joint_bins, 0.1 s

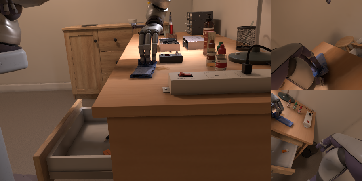R joints -44 37 108 -58 20 55, 477 137 960, 0 0 -100, 80 60 0, 106, tips 16 -12 136, 28 115 137, 6 116 138, -18 116 134. L joints 54 52 52 50 77 -116, 468 570 775, 29 -29 -91, -68 61 -41, 25, tips 16 -31 137, 24 -72 138, 6 -73 138, -14 -73 134. Camera 1140 126 942, -81 48 -32, 52 85 -5

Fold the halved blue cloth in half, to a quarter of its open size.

128 128 128 128 128 128 255 128 128 128 128 128 128 128 128 128 128 128 128 127 125 130 124 126 130 76 128 129 128 128 128 128 128 127 128 128 128 128
